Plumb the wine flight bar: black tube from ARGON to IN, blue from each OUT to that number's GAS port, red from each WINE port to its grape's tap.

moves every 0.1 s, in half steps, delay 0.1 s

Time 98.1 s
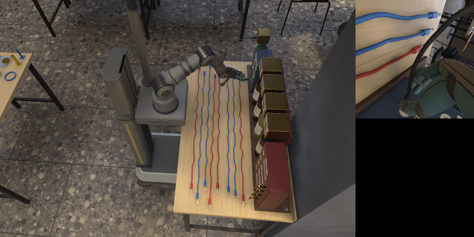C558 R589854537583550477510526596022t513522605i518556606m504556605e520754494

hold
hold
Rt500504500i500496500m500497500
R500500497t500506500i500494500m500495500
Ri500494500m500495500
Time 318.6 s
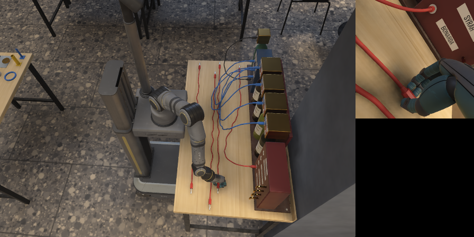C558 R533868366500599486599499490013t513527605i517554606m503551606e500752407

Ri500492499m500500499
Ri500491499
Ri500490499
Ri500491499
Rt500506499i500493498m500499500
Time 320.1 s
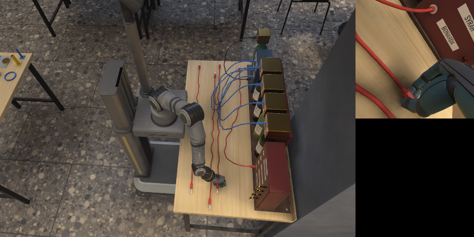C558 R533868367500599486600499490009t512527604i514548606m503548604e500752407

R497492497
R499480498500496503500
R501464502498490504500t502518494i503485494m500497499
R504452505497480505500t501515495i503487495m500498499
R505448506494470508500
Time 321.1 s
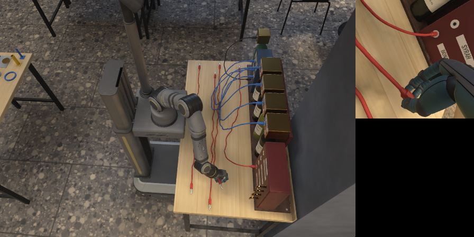C558 R535855369497598478597509523010t512527605i519548606m503550605e499742414

R523462525492452512500
R525466526490452513500
R528468526490452513500
R532470528491452511500
R532472528492454512500
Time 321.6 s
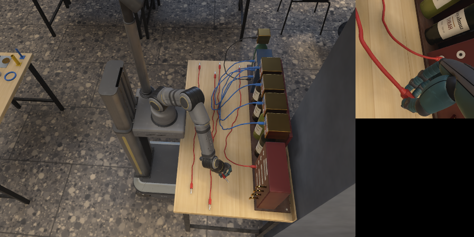C558 R540848374497596471583519553010t512527605i519548606m503550605e501739420

R533472530492454512500
R533474530490452513500
R533476530489452512500
R534478528491452511500t503515495m500496499
R536480527492452512500
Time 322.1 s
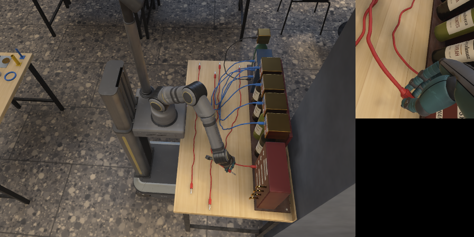C558 R548842380501593463557530577010t513527605i519548606m503550605e504738426

R539482527492452512500
R540486526490452513500
R540486526492452512500
R543490524492454512500
R546492521491458511500
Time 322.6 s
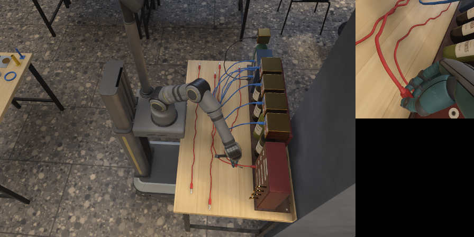C558 R555839385506591459529538588010t513527605i519549606m503549605e509740430

R545496517492464509500
R543500514494470508500
R533502509
R525502505498490501500
hold
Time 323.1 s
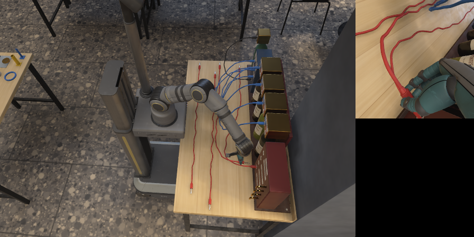C558 R563839388509590457511542590010t513527605i519549606m503549605e513744432

R506500500500498500500
hold
hold
hold
hold
R506498500
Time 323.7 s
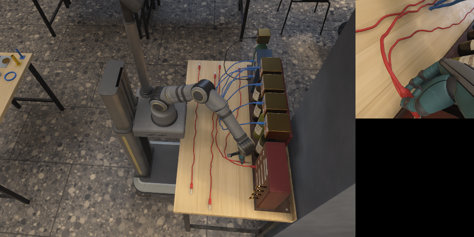C558 R564839388509590457510542590010t514527605i519549606m503549605e513745432

R513498500500498497500
R523498499499496496500
R530498498499494496500
R536498496499494496500
R539498496500496494500
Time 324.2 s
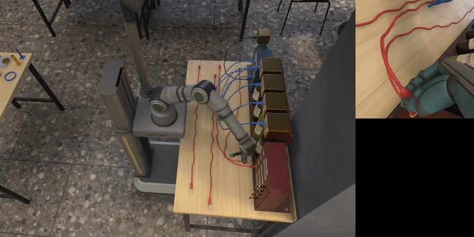C558 R568839388512589457508542590010t514527605i519549606m503549605e515747431

R536498496500496494500
R531498497
R530500498499498496500
R527500498499498493500
R524502498498496491500
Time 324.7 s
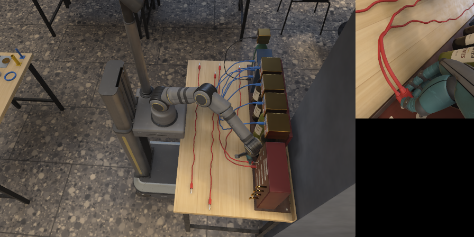C558 R575839387517589457508542590010t514527605i519549606m503549605e516750430

R520500496498496491500e498502488
R516500497499496493500i498487495m501496498
R513500497t500517494i498485494m501495498
R512500498499498496500t499519493i497484493
Rt500521492i497483492m500494497
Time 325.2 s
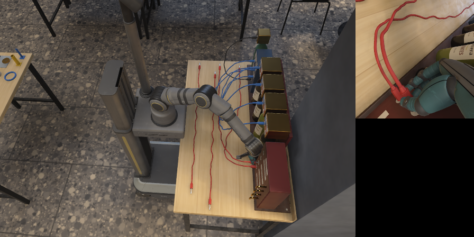C558 R578839387521588457508542590009t515527605i519549606m504549605e516751429

Ri498483493
hold
hold
hold
hold
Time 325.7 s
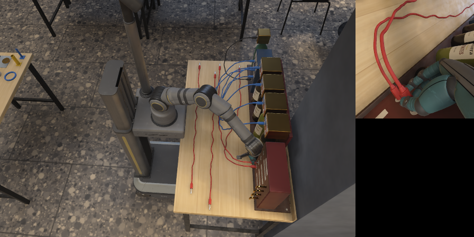C558 R578839387522587457508543590009t515527605i519549606m503548604e516751429

R499500498t499511497i498491497m500498499
R497500500t499500500i499500500m500500501
Rt500499500i500501500m500501500
Rt500499500i501501500m500502500
R496500498500498497500t500498499i501502499m500502499
R496500498499496493500t500498500i500502500m500503500
R493500498500494484500t499495500i500509499m500506500
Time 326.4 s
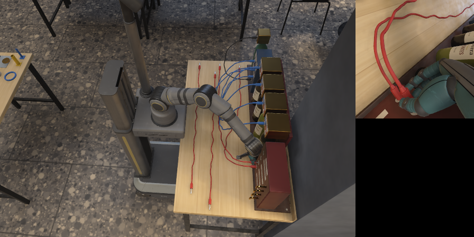C558 R577839387522587457508543590014t515524604i520551606m503551604e516750429

R492500499499490477500t499497500i499507499m500505501
R487502500497486469500t498499500i499504499
R484502500496482461500i499500500
R483504499496482459500
R483504499495480457500i499499500
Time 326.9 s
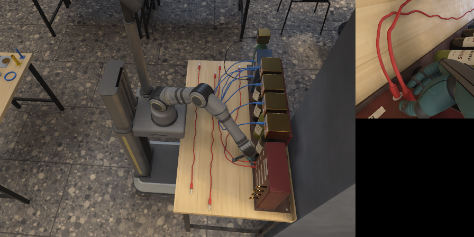C558 R576839387542581458509542590023t513522605i518558606m503556605e509743425

R485504497495480457500
R485504497495480457500
R485504497495480457500
R486504499495480457500
R487504498495482460500
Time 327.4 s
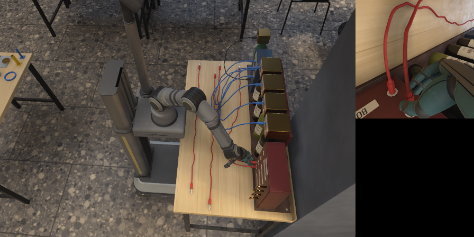C558 R574840386569563463509542590022t513522605i518557605m503556605e500741416

R489502499496484464500
R493502498498488473500
R494502500499492480500
hold
hold
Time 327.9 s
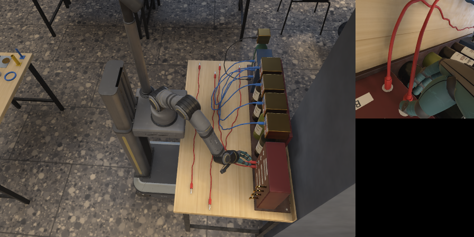C558 R572840386583546469510542590022t513522605i518557605m503556605e496744409

hold
Rt500503500i500497500m500497500
Rt500505500i500494500m500495500
Rt500505500m500495500
Rt500505500i500494500m500495500
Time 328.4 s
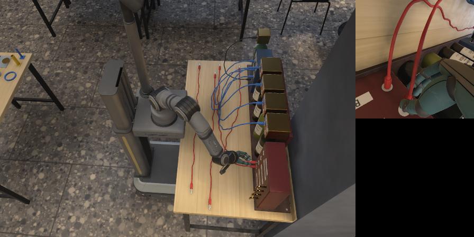C558 R572840386584545469510542590013t513526605i518552606m503551605e496744409

Rt500505500i500494500m500495500
Rt500505500i500494500m500495500
Rt500505500i500493500m500500499
Rt500501499m500498499
Rt501516494i499488495m501492497
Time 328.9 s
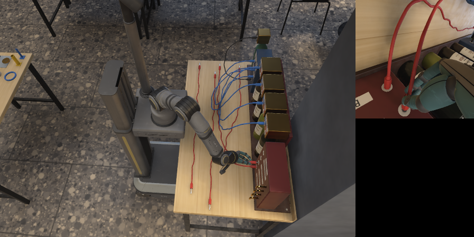C558 R572840386584545469510542590005t513530605i518546606m503548605e495744409

Rt503527487i498481490m501488496
Rt503529486i498481490m501489495
R504500499t503530485i498480489m501488494
R509500498t503527486i498482490
R516500497t503529485i497481490
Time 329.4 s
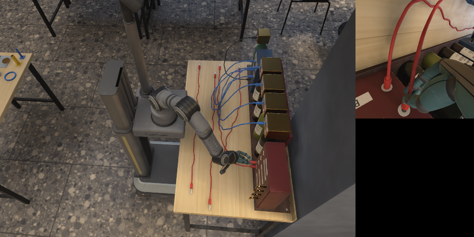C558 R572840387584545470510542590002t513533604i518545606m504549606e496744409

R523500496t504532482i498478488m500486493
R529500497t505534479i498476486m500484492
R533500496t505536478i497475485m500483491
R534500497t505535478
R534500497
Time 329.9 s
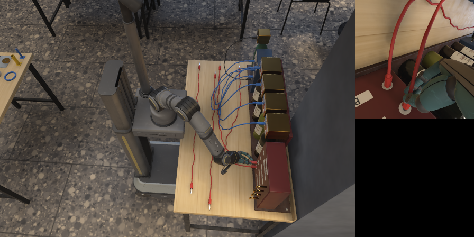C558 R576840386584545470510542590001t514533604i518544605m504549606e497745409

hold
hold
R510500499
R503500500
R496500501
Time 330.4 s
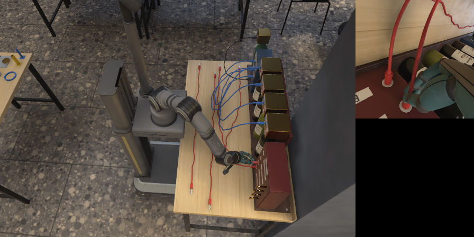C558 R576840386584545470510542590001t514533604i518544605m504550606e497745409

R491500502
R491500502
R491500502t503530484i497479489m500485493
Rt503529484i497480489
Rt505532481i497477487m501484492
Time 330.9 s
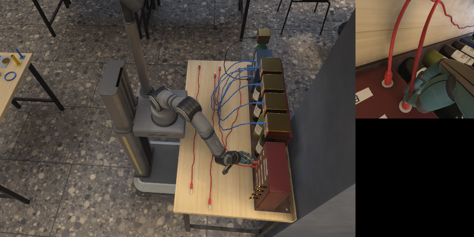C558 R575840386584545469510542590000t513534604i519544605m502549607e497745409

Rt506535478i497475485m502482491
hold
hold
Rm499482490
Rt505530483i498480489m499484492
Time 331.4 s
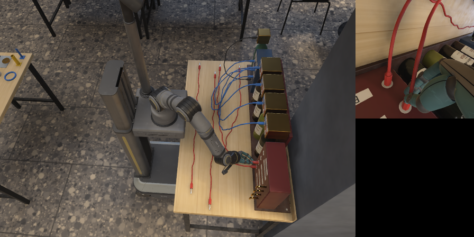C558 R575840386584545470510542590000t512534604i518543605m506549607e497745409

Rt503513494i499494496m498494495
Rt501494500i500510500m497505498
Rt501488501i500514500m495508499
Rt502486501i500515500m498508499
Rt501490501i500509501m499505500
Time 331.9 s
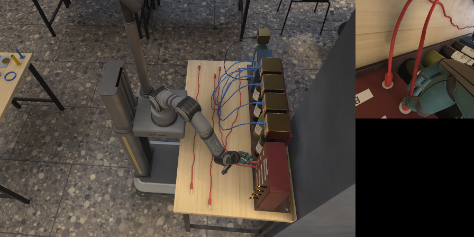C558 R574840386584545469510542590022t512522604i518557605m503557605e497744409

Rt500496500i500503500
Ri500499500
R498496501t500501500
R496490501
R487478500501502502500
R477468498504504502500e476472509
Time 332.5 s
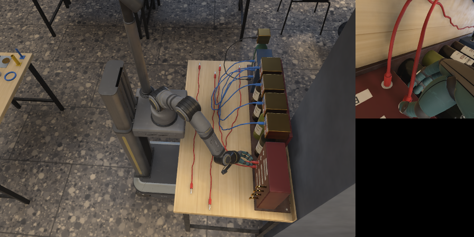C558 R574839386584545469510542590024t513521604i518557605m503558605e496743410

R468458493510512502500
R460456487513520502500
R454460479519528505500
R450468472524536506500
R448476466526540507500
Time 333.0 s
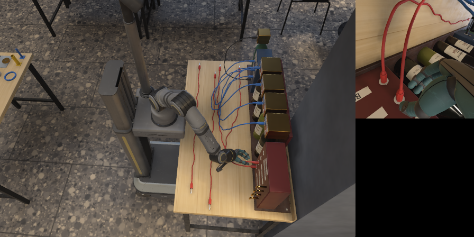C558 R566831383578550463522534591024t513521604i518557605m503558605e490736413

R447482461526542507500
R447488459526542507500
R448492457526540507500
R448496457529540507500
R447496456529542507500
